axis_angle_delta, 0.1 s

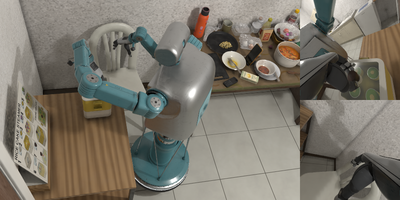R 480 -201 132, 0 0 -100, 100 0 0, 96, tips 15 -12 123, 21 106 124, 4 106 125. L 435 166 234, 0 0 -100, 99 -12 0, 32, tips 15 -21 124, 24 -68 126, 6 -69 125. Base. Camera -186 1049 1624, 18 -55 -81, -88 -46 12

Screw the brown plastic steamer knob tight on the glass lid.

right position: 0.0 0.0 0.0
left position: 0.0 0.0 0.0; rotation: 0.00 0.00 1.00 27.7; gripper: 3.8; thumb: 0.0 0.3 0.0; index: 0.0 -0.3 0.0; middle: 0.0 -0.3 0.0
base: 0.0 0.0 0.0
